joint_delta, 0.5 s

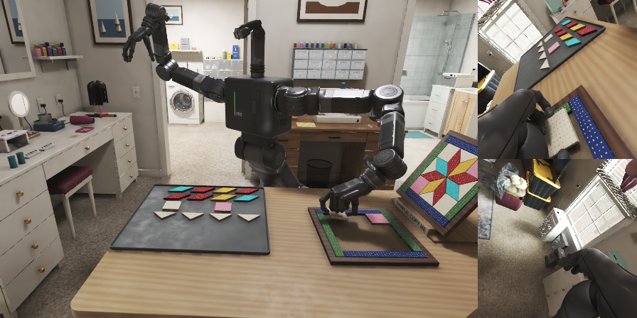R joints 133 69 -68 97 95 -115 29, 341 -392 475, 0 0 -100, 100 0 0, 96, tips 15 -12 123, 21 106 124, 4 106 125, -13 107 122, -28 104 102. L joints 75 110 -101 93 147 -55 -96, 250 540 27, 9 -9 -99, -66 74 -13, 33, tips 15 -14 110, 15 -80 110, 7 -45 64, -10 -41 57, -22 -41 52. Torso joints 294. Base. Camera 1059 851 514, -69 -63 -35, -67 74 1

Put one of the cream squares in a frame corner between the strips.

L500496499497503498502485t500496499i500504499m500500500r500501501l500500500 B500500500
